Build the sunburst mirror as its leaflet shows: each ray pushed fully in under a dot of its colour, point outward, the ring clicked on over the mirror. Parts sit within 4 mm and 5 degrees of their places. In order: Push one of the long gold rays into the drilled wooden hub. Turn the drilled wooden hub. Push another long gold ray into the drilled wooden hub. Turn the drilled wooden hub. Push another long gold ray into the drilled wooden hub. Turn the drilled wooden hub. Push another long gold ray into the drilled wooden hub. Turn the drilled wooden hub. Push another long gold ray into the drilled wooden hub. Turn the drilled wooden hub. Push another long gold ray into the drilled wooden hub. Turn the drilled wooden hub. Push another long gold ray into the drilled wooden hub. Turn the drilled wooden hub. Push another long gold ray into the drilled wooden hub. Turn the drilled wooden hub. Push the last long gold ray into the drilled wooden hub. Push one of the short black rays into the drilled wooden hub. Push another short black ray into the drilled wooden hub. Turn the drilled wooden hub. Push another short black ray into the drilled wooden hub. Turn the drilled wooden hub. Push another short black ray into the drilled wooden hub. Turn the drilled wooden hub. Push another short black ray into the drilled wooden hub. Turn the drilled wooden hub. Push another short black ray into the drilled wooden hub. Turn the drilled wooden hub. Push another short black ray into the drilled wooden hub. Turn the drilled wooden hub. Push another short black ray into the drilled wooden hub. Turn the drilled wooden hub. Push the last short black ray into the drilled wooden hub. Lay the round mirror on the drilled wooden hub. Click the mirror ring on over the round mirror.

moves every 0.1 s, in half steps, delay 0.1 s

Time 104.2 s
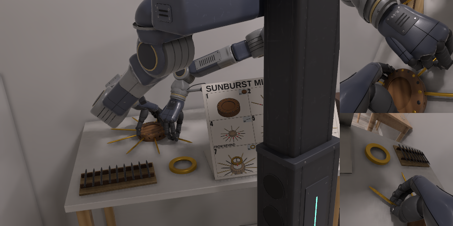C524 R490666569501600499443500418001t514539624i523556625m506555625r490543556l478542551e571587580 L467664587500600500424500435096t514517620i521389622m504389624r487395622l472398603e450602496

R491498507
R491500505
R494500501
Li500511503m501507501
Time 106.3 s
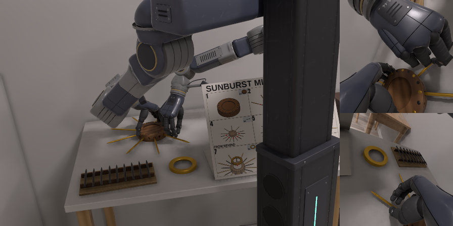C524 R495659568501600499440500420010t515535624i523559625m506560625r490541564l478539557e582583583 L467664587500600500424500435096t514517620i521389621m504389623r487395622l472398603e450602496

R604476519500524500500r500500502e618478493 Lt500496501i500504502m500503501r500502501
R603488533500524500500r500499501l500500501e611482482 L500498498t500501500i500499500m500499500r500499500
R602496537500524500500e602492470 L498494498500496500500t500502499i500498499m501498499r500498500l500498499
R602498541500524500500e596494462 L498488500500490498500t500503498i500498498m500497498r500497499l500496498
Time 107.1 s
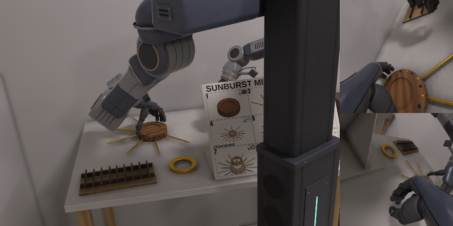C524 R542655584500600500414500449010t515535624i523559625m507559625r490540566l478539559e627577568 L467662587500600499444499417096t515526616i521381616m504381618r487385616l473391599e448605490

R601498543500524500500e557492449 L500498496502450500500r500495496
R601498543500524498500e546492453 L500498496500452500500
R602498541500522498500e538494456 L500502498500460500500r500498499l499496497
R600498541500522500500e532498458 L500508500500472500500t501501500
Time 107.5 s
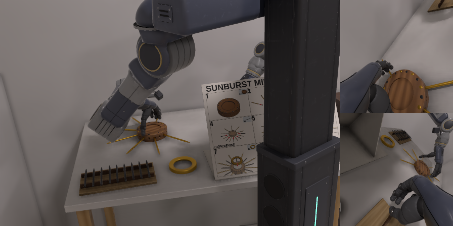C524 R562655593500600500407500463010t515535624i523559625m507559625r490540566l478539559e639576556 L467662587500600500472500404096t515526615i521380615m505379617r487380613l472386595e449609485

R599498543500524500500e527496461 L500510498500484500500
R599498543500524498500e522494467 L500508498500492500500t500499501i500503502m499502502r500502501l500502502
R596500538500522498500e515498474 Lt500492505i500511507m499511507r500510507l500510508
R590500535500522500500e510502481 L498500498500498500500t500488507i500513508m500513508r500512508l501511509
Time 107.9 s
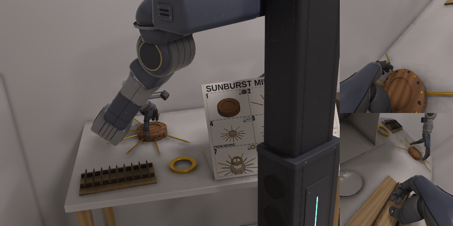C524 R587655603500600499402500482010t515535624i523559625m507559625r490540566l478539559e644575548 L467664587500600500483500401096t515525616i521383618m504382619r488381614l471386595e451610485

R573504529502516500500e503506494 Li500513507m500514506r500512507l501511508
R554510521502508498500e498506502 L500498496500498500500t500497502m500513503r500513503
R529508512 L500500496500498500500t500500499i500503501m500499499r500505501l500503502
Lt500493501i500505501m500499499
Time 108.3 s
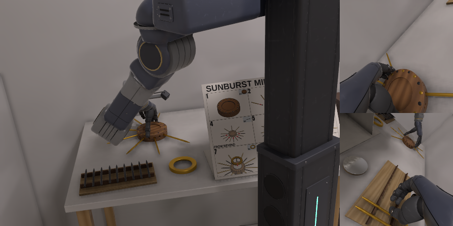C524 R599656608500600500401500490010t515535624i523559625m507559625r490540566l478539559e644576547 L467664587500600500485500401096t515523618i521391623m504393624r488397621l472397603e451610485

Lt500484504i500507502m500499499
R499498496 Lt500486504m500503500
Lt500487504i499513505m500508502r500503500l500502501
Li499515505m500510503r500505501
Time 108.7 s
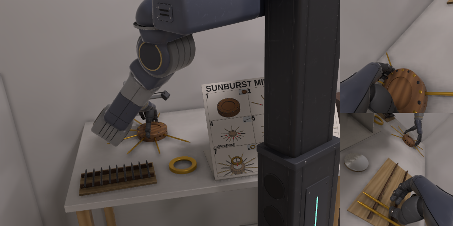C524 R599656608500600500401500490010t515535624i523559625m507559625r490540566l478539559e644576547 L467664587500600500485499401096t515517620i522388621m504389623r488394621l472397603e451610484

L500500500
R500504498 Lt499488503
R500516498
R500526498
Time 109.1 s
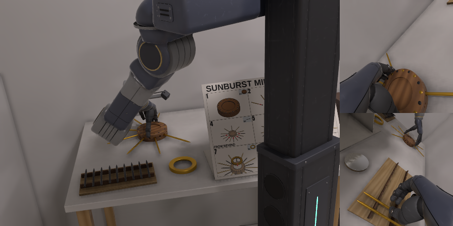C524 R600657608500600500401500490010t515535624i523559625m507559625r490540566l478539559e644577547 L467664587500600500484500401096t516519620i521390622m504391624r487396621l472399604e451610485

R500526498
R500522498
R500516498
R500510498
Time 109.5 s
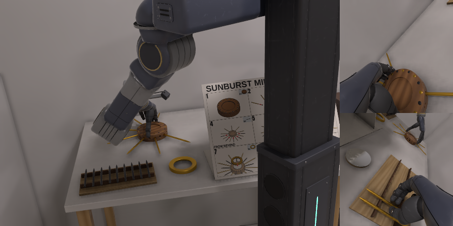C524 R600663608500600500401500490010t515535624i523559625m507559625r490540566l478539559e642581547 L467664587500600500484499401096t515519620i521390622m504391624r487397621l472399604e451610485

hold
hold
Rt500501500i500499500m500498500
Rt500505500i500496500m500495500 Lt498487503i500512504m501507501r501503501
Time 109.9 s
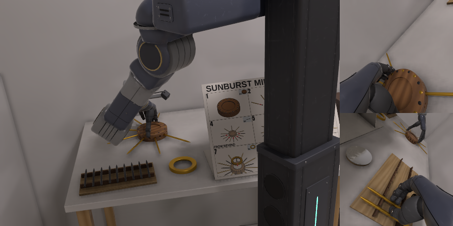C524 R600664608500600500401500490010t515535624i523559625m507559625r490540566l478539559e642581547 L467664587500600500484499401096t515519620i521390622m504391624r487397621l472399604e451610485

Rm500495500
Rt500505500i500495500m500495500
Rt500501499i500499499m499498499
Rt500506498i499498499m499497498r500500499l501500499
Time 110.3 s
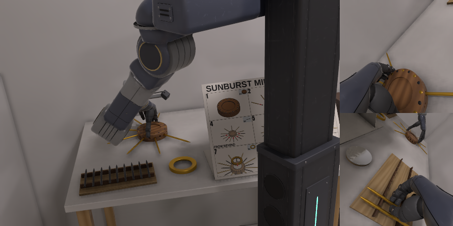C524 R600664608500600500401500490003t515538625i524556626m507556626r490540566l478539559e642581548 L467664587500600499485499401096t515518620i522389622m504390624r488396622l472399604e451610485

Rt501511496i499496498m499495497r500500497l501500497
Rt501513495i499494498m500494497
Rr500500497
Rt501511496m500493497r500500497l501501497
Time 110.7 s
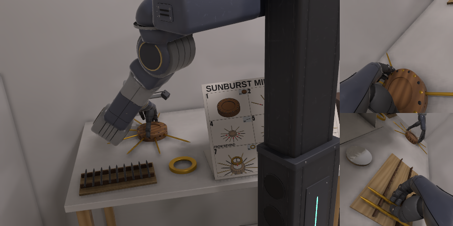C524 R600664608500600500401500490001t515539624i524556625m507556625r490540563l479539557e642581547 L467664587500600499485499401096t515518620i522389622m504390624r488396622l472399604e451610485

hold
Rr500500497 Lt497488502m500508501
Rr500501497l500500498
hold
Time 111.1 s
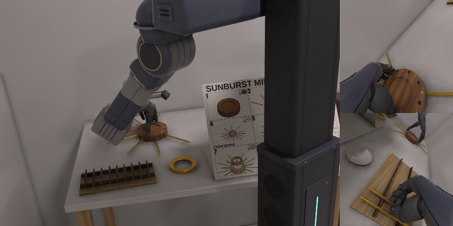C524 R600664608500600500401500490001t515539624i524555625m507555625r490540559l479540553e642581547 L467664587500600499485499401096t515518620i522389622m504390624r488396622l472399604e451610485

R498492498 L500502498502504500500
R498484498r500501498l500501498 L500500498502510500500
R485470492500498500500e508478501 L498500498500516500500
R466454482500496500500e512470500 L499502496500520500500
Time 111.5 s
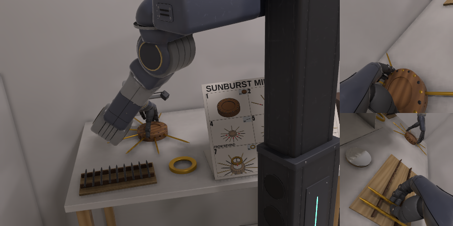C524 R598661608500600500401500489001t515539624i524555625m507555625r490541557l479540552e643579547 L467664587500600500478500402096t516518620i522389622m504390624r488396622l472399604e450609485

R439458470500490500500r500501499l500501499e508476503 L499502496500524500500
R414476459500482500500e496488516 L499500496500528500500
R401490455500478500500e487498527 L499502496500530500500
R401496455500476500500r499501499e480502532 L499502496500530498500t497490502i499514505m500509502
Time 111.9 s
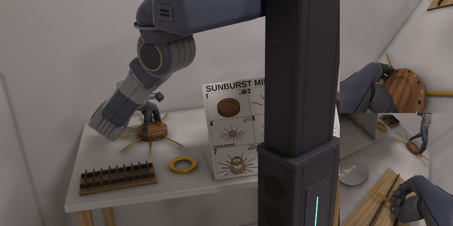C524 R579655599500600500403500475001t515539624i524555625m507555625r490542556l478541551e643575550 L467664587500600500457500410096t516518620i521389622m504390624r488396622l472399604e448607487

R401500453500476500500e473506539 L500502496500530498500
R401502453500478502500e468508542 L502502496500532500500
R401502453500478502500e462508548 L502502496500532500500
R401500455500476500500e455506551 L500502496500530500500t495490502
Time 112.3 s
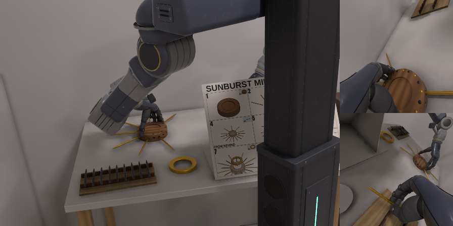C524 R557656590500600500409500458001t515539624i524555625m507555625r489543556l478541551e637576559 L467664587500600500437500422096t516518620i521389622m504390624r487396622l472399604e448604491

R399500455500476500500e445510554 L500502496500526500500
R399502455500478500500e439512553 L500502496500524500500
R401502453500478502500e431514552 L500502496500520500500
R401500453500478502500e425510551 L500502496500516500500
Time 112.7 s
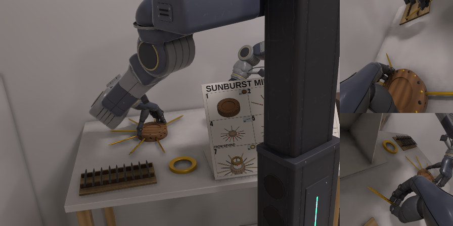C524 R535656580500600499418500443001t515539624i524555625m507555625r489543556l478541551e623578570 L467664587501600500426500433096t516518620i521389622m504391625r487396622l472399604e449602495

R401500453500478500500 L500502496500510500500
R401502453500476500500 L499502496
R401506455502476502500e403514536
R403510456502478502500e398512530 Lt494490502i501513504m501508501
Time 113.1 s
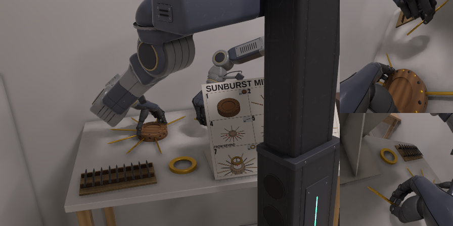C524 R513657571500600500429500429001t515539624i524555625m507555625r489543556l478541551e604581580 L467664587501600500424501435096t516518620i521389622m504391625r487396622l472399604e449601496

R410516459500480500500e399518518
R422524462500482500500e409522505
R441526470502488502500e428520499
R460524479
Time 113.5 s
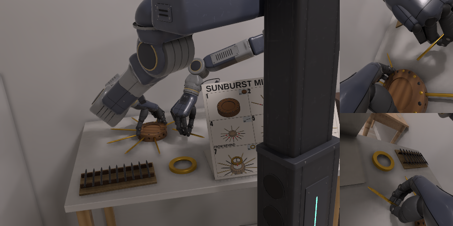C524 R498663564500600500438500422001t515539624i524555625m507555625r489543556l478541551e584584582 L467664587501600500424501435096t514519620i522390622m504391625r488397622l472399604e449601496

R479514489
R493504495 Lt497489502i499511504
hold
hold
R500498500
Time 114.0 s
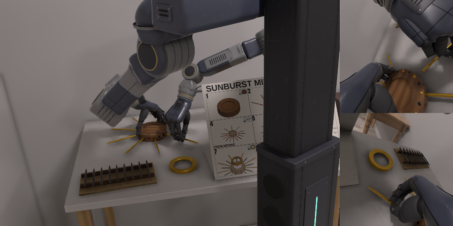C524 R496664563500600500437500422001t515539624i524555625m507555625r489543556l478541551e581586582 L467664587501600500424501435096t514519620i522390622m504391624r488396622l472399604e449601496

R498500502 Lt498490502
R494504503
R492506503
R494506503502498502500
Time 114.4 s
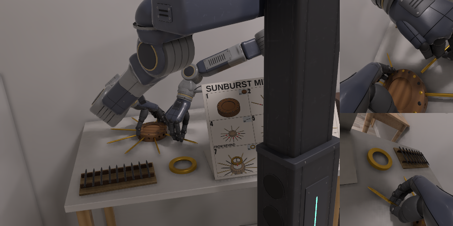C524 R494665564500600500437500422001t515539624i524555625m507555625r489543556l478541551e580587581 L467664587501600500424501435096t514519620i522390622m504391624r488396622l472399604e449601496

R498504504
R498504504 L500502496500500502500t499490503m500508501r501504501
R496502503
R494500503
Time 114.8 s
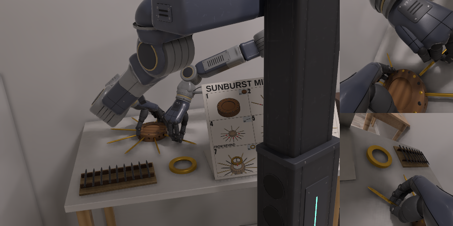C524 R493666565499600501438500422001t515539624i524555625m507555625r489543556l478541551e579587581 L467664587500600501424501435096t514519620i521390623m504391624r488397622l472399604e449601496

R492500503
R492500503
R493498505
R493498505
